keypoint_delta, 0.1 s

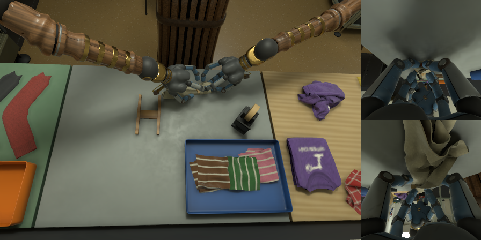R 115 762 475, 68 70 20, 27 -50 82, 61, tips 0 -41 178, 40 4 178, 0 39 178, -40 0 179. L 188 774 497, -65 75 -11, 65 46 -61, 33, tips 0 19 179, 19 0 179, 0 -34 179, -33 0 179. Base. Camera 800, 6 93 37, 100 -7 0

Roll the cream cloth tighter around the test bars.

R500501500502498504500502497t500501500i498497500m500499500r500500500 L508500502513509487486489513t500522499i518500500m500496500r496500500 B500500500
